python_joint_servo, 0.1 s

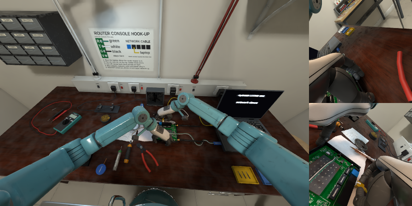R joints 62 15 -64 61 83 -61 -53, 535 -27 761, -4 1 -100, 10 100 0, 0, tips 14 35 106, 18 57 108, 6 41 64. L joints 44 16 -56 93 64 -74 -45, 396 -18 766, -1 0 -100, 17 99 0, 45, tips 18 -18 125, 21 -77 126, 6 -79 125. Torso joints 270. Base. Head 3 47. Camera 163 5 1324, 68 4 -73, 6 -100 0
right.servo_j([1.088, 0.262, -1.125, 1.068, 1.456, -1.066, -0.930])
right.gripper.move(0.000)
right.move_thumb(0.014, 0.035, 0.106)
right.move_index(0.018, 0.057, 0.108)
right.move_middle(0.006, 0.041, 0.064)
left.servo_j([0.767, 0.283, -0.980, 1.631, 1.118, -1.288, -0.792])
left.gripper.move(0.045)
left.move_thumb(0.018, -0.018, 0.125)
left.move_index(0.021, -0.077, 0.126)
left.move_middle(0.006, -0.079, 0.125)
torso.move(0.270)
base.move(0.000, 0.000, 0.000)
head.move(0.060, 0.815)

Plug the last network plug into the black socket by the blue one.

right.servo_j([1.079, 0.270, -1.133, 1.094, 1.447, -1.063, -0.912])
right.move_thumb(0.020, 0.052, 0.097)
right.move_index(0.022, 0.041, 0.097)
right.move_middle(0.006, 0.040, 0.064)
left.servo_j([0.774, 0.281, -0.975, 1.620, 1.115, -1.283, -0.799])
left.gripper.move(0.046)
left.move_thumb(0.009, -0.017, 0.124)
left.move_middle(0.004, -0.078, 0.125)
head.move(0.058, 0.815)
